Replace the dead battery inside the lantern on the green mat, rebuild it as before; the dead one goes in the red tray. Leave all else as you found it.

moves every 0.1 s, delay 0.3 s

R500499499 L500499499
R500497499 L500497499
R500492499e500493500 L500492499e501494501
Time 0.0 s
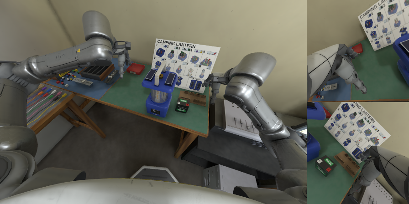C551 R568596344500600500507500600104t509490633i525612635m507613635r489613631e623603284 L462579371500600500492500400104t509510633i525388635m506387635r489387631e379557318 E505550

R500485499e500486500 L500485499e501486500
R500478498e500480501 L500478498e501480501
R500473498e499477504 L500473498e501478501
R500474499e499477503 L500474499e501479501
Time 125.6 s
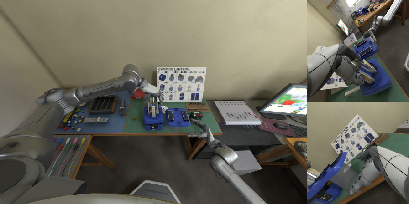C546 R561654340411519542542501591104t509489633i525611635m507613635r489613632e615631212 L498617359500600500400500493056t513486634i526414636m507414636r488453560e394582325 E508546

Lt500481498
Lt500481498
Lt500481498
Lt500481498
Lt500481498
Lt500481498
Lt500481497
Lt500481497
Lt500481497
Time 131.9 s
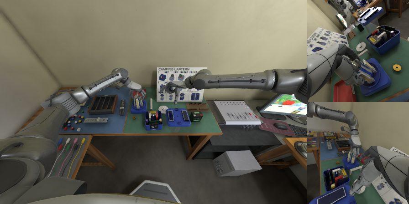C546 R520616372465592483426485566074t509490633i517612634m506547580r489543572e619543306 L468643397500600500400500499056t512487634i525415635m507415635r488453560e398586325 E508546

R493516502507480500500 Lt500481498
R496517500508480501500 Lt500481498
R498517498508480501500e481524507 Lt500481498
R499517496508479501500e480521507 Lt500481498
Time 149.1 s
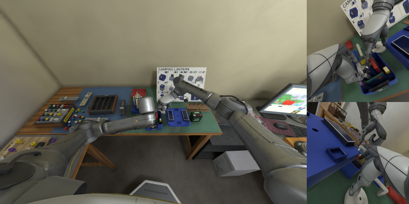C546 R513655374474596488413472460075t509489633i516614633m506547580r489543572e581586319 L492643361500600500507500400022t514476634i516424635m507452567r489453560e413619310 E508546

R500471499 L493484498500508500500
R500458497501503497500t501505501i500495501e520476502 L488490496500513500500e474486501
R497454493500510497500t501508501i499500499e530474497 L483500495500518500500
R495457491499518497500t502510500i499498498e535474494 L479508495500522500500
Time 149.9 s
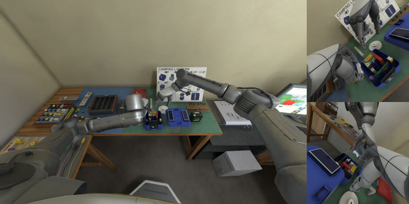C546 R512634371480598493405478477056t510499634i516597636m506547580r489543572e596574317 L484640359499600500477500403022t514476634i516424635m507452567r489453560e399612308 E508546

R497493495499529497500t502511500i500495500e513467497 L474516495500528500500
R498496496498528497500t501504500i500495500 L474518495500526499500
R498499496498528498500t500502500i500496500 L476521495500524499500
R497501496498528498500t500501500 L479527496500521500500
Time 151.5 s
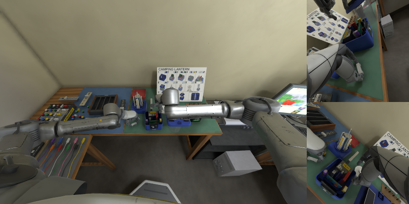C546 R506635363498600501478498597029t513519634i517582635m506547580r489543571e601580313 L462669355499600501414500449022t514476634i516424635m507452567r489453560e370596294 E508546

R500504497 L501500498t501487498
Lt501487498
Lt501487497
Lt501487497
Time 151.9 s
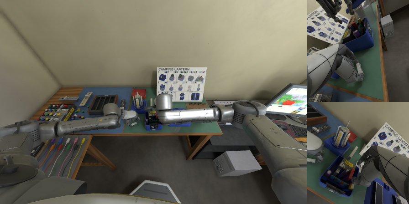C546 R505640361500600500492500600029t513519634i517582635m506547580r489543571e594586314 L462669355499600501414500449022t514476634i517424635m507452567r489453560e370596294 E508546

Lt501487497
Lt501488498
R501500499 Lt501488498
Lt501488498
Lt501487497
Lt501487497
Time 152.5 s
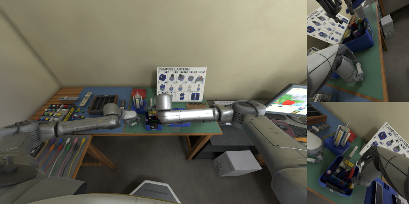C546 R505640361501600500492500600029t513519634i517582635m506547580r489543571e594586314 L462669355500600501414500449022t514476634i517424635m507452567r489453560e370596294 E508546

Lt501487497
Lt501489498i501510498
Lt500496499i500504499
Lt500501500i500499500
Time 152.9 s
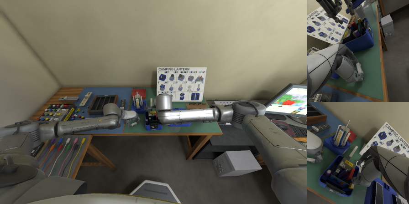C546 R505640361501600500492500600029t513519634i517582635m506547580r489543571e594586314 L462669355500600501414500449022t514476634i517424635m507452567r489453560e370596294 E508546

hold
hold
Lt500501500i500498500
Lt500502500i500497500
Lt499505500i500492501m500501503r500501502
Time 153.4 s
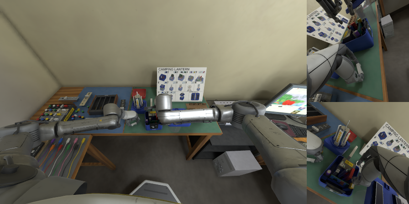C546 R505640361501600500492500600029t513519634i517582635m506547580r489543571e594586314 L462669355500600501414500449024t514478634i516423635m507452567r489453560e370596294 E508546

Lt499507500i500490501m500501506r500502506
Li500489500m500501506r500503507
Lt500502500i500489500m500500507r500502507
Lt500499500m500500506r500501505
Lm500500505
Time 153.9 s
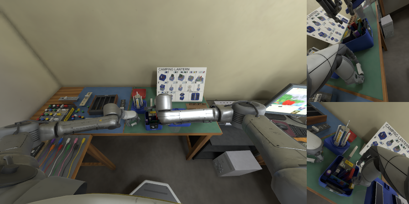C546 R505640361501600500492500600029t513519634i517582635m506547580r489543571e594586314 L462669355499600501414500449032t513484634i517418636m507453572r489455564e370596294 E508546

L501494499
L501487499r500500501
R501499499 L501480500i500502500m500500501
L501479499i500505500
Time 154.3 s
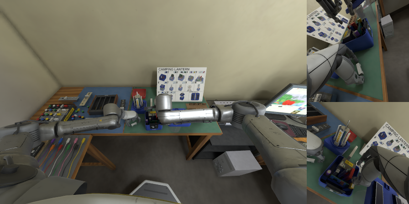C546 R505640361501600500492500600029t513519634i517582635m506547580r489543571e594586314 L462669355500600501414500449035t513484634i517412635m507453579r489456571e370596294 E508546

R501499499 L502478500500501499500
L503478500t500504500i500499500
L505479502499502498500t499507500i500494500
L507480502499504497500t499510500i500490500
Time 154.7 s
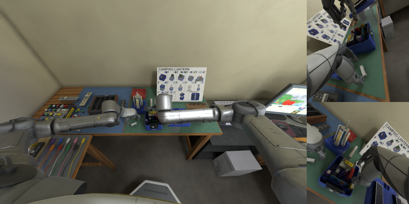C546 R505640361500600500492500600029t513519634i517582635m506547580r489543571e594586314 L462661355499600501414500449034t513484634i517413635m507453580r489456571e369593295 E508546

L510481504499505496500t498511500i500489500
L511484504498505495500t498511500i500489500
L512486505498506494500t498511500i500490500
L513487506498507493500t498510499i500490499
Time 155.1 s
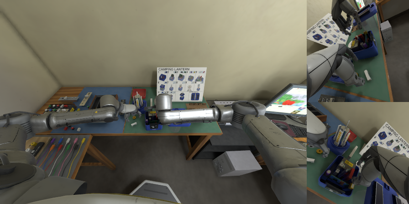C546 R505640361501600500492500600029t513519634i517582635m506547580r489543571e594586314 L464653356503600500412503452046t512492634i516406636m507453580r489456571e368587298 E508546

L514489506498508493500t499509499i500492499
L514491506498508493500i500495499
L515493506498508493500
L515494506498507492500
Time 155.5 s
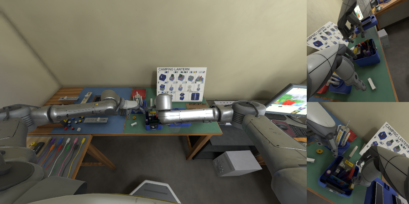C546 R505640361501600500492500600029t513519634i517582635m506547580r489543571e594586314 L469648358511599498409509459065t510505634i516393635m507453580r489456571e369582302 E508546

L515498506498507492500
L514504506498507493500
L511511504498505495500e514511510
L506516501499503498500
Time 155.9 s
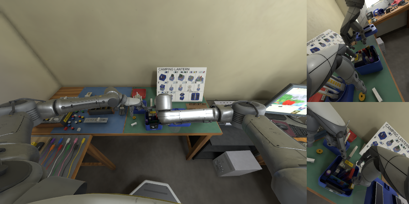C546 R505640361501600500492500600029t513519634i517582635m506547580r489543571e594586314 L476645362522597492406519471073t509510633i516388634m507453580r489456571e373580308 E508546

L502517499
L500515499
L501512499
L501511499
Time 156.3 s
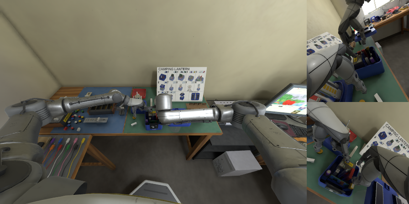C546 R505640361501600500492500600029t513519634i517582635m506547580r489543571e594586314 L480650363527596488406524477073t509510633i516388634m507453580r489456571e377583311 E508546

L500511498
L500513498
L501512498
Li499506502
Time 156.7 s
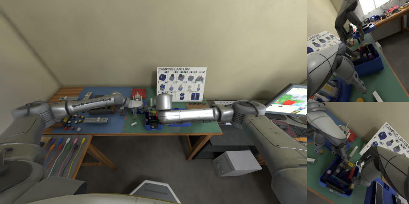C546 R505640361501600500492500600029t513519634i517582635m506547580r489543571e594586314 L480654364528595489406525477075t509510633i517386634m507453580r489456571e379587311 E508546

Li499508503
hold
Li498509503
R501506499 L502509498i498510503
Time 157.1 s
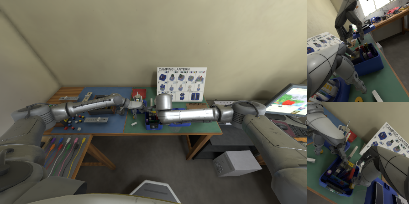C546 R505640362501600500492500600029t513519634i517582635m506547580r489543571e594586315 L480656364531595490407528477076t509510633i517383632m507453580r489456571e379589310 E508546

R501513499500501500500 Li498511503
R501516499 Li498512504
R501515500
R501513500e499505498 Li499513504
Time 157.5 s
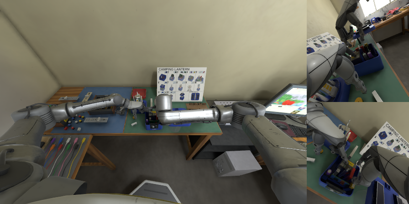C546 R505642362501600500492500600029t513520634i517582635m506547580r489543571e594587315 L480655364531594490407528477076t509510633i517384633m507453580r489456571e379589310 E508546

R501511500e499503499 Li499513504
R501506500 Li499514504
R501502500
Ri500499500 Li499514504
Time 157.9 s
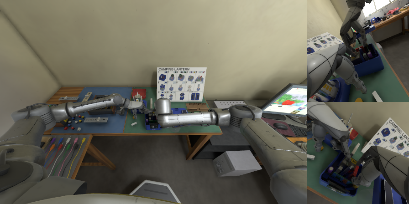C546 R505648362501600500493500600029t513520634i517582635m506547580r489543571e593591313 L480655364531594490407529477075t509510633i517385633m507453580r489456571e379589310 E508546

Rt501504500i500496500
Rt501507500i500492500 Li499515504
Rt502509500i500495500
Rt500499500i500495500
Rt500509498i501489498m500500499 Li498515504
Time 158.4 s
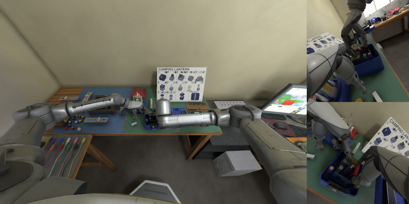C546 R505649362501600500493500600025t514522634i517580635m506547580r489543571e593591313 L480655364532594490407529477075t509510633i517386634m507453580r489456571e379589310 E508546

Rt502524494i503475493m500500497r500500497
Rt504537487i505464486m500500496 Li498516504
Rt504537487i505464486r500500497 Li499516504
R501498500t504538486i504463485m500500497r500500497
R500496500t504537486m500500497r500500497
R500494500t504537486m500500497r500500497
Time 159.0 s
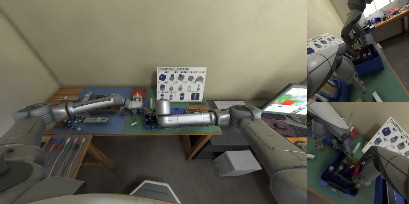C546 R505649362501600500493500600020t514525634i518576635m507547577r489543569e593591313 L480655364532594490407529477074t509510633i516387634m507453580r489456571e379589310 E508546

R500492500t505537486m500500497r500501497 Li499516504
R501491500t505537486m500500497r500501497
R501494500t505537486m500500497
Rt505537486m500500497r500501498 Li499517504
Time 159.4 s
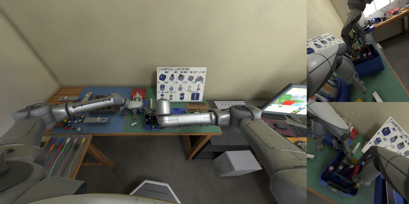C546 R505648362501600500493500600020t514525634i518576636m507547574r489543565e593591313 L480655364532594490407529477074t509510633i517387634m507453580r489456571e379589310 E508546

Rt505537486m500501498
R501500499t505537486m500501498r500501499
Rt505537486m500502499r499502499
Rt505536487i503464486
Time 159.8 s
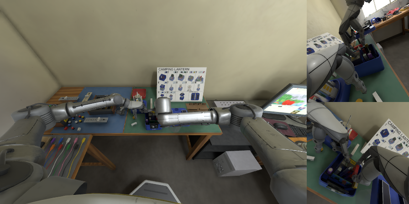C546 R505646362501600500493500600020t514526634i519576636m507547570r489544562e593589314 L480655364532594490407529477074t509510633i516387634m507453580r489456571e379589310 E508546

R501496500t504529491i502471490 Li499518504
R501491500t504523494i501476493
R501492500t503520495i500479494
Rt503518496i500482495
Rt503516496i501484496
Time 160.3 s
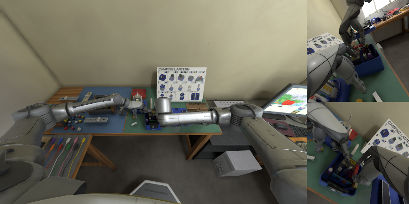C546 R505645362501600500493500600021t514525634i519576636m507549568r488547560e593589314 L480655364532594490407529477074t509510633i516387634m507453580r489456571e379589310 E508546

Rt503515497i502485497 Li499519504
Ri502486497
Rt503514497
Rt503513497i502487497
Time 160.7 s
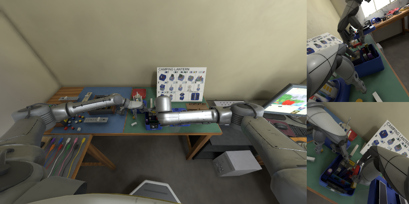C546 R505643362501600500493500600022t514524634i515576635m507549568r488547560e593588314 L480655364532594490407529477074t509510633i516387634m507453580r489456571e379589310 E508546

R501500501
Rt502513498
hold
hold
Rt502513498i502488498 Li499519505
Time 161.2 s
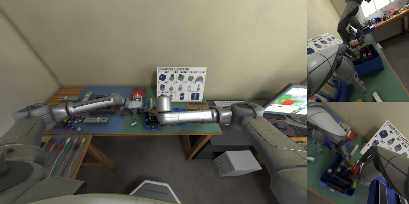C546 R505643362501600500493500600022t514524634i516576635m507549568r488547560e593588314 L480655364532594490407529477074t509510633i516387634m507453580r489456571e379589310 E508546

hold
R501497500 L500508498i499520505
R501490500 L500501498
R502481499 L500490498
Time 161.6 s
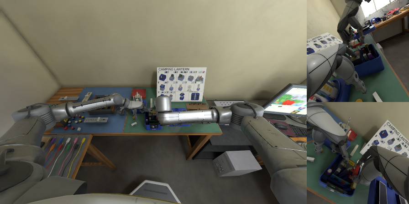C546 R505643362501600500493500600022t514524634i516576636m507549568r488547560e593588314 L480655364532594490407529477074t509510633i516388634m507453580r489456571e379589310 E508546

R507471497e509480504 L501475499499500505500
R516465494 L507465500501502507500i500510502
R532469491 L523470502505505511500i501491498
R545479488 L536482504507508515500i501484497
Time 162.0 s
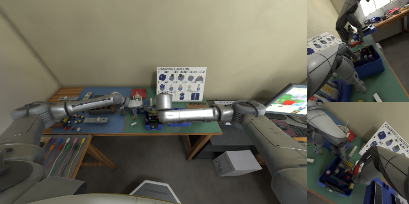C546 R505638361500600500493500600022t514524634i516577636m507549568r488547560e593586314 L480652363529595489406526477067t509510633i515401638m507453580r489456571e378587310 E508546

R553489488e546488476 L539493505507508515500i501485496
R553494487e546487472 L533498505506507513500
R552495487e545488468 L523500503505505510500
R551494486500500500500e543487465 L514499501504504506500
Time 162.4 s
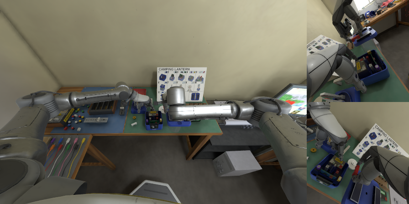C546 R519627358500600500493500600022t514524634i516577636m507549568r488547560e606579311 L490642366513599494402512486069t509510633i516396637m507453580r489456571e384580319 E508546

R551495486e542485462 L506499499
R551495486e539482460
R552496487
R552496487
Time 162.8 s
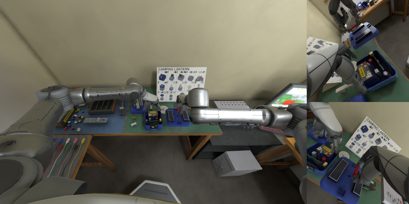C546 R541625353500600500493500600022t514524634i516577636m507549568r488547560e624573297 L497642367500600500400500493071t509510633i517393636m507453580r489456571e395578327 E508546

R552496487
R552495487
R552494487e521471456
R549496487
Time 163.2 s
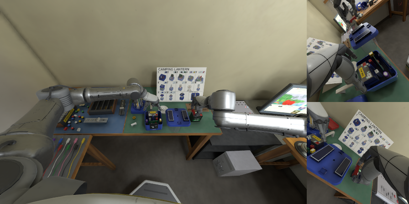C546 R563624348500600500493500600022t514524634i516577636m507549568r488547560e640566279 L497642367500600500400500493071t509510633i517393636m507453580r489456571e395578327 E508546

R544501488
R536506491
R522512494
R509514497
